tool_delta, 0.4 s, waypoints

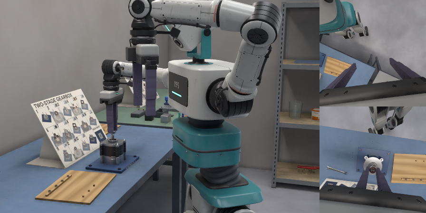R -198 444 1729, 0 100 0, -32 0 -95, 27. L -43 224 1119, 0 100 0, 28 0 -96, 128. Base. Camera 1450, 0 20 98, 100 0 0

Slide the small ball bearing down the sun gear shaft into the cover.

R500500507500499499473 L500500500 B500500500
